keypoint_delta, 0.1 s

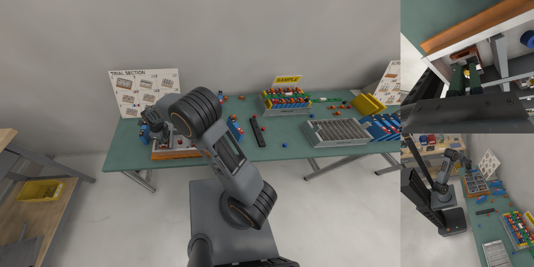R -209 626 393, 1 100 -1, 15 1 99, 12. Base. Head -5 56. Camera 718, 0 83 56, 100 0 0

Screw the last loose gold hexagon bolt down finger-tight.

R499499500494500516509500485 B500500500 E500499
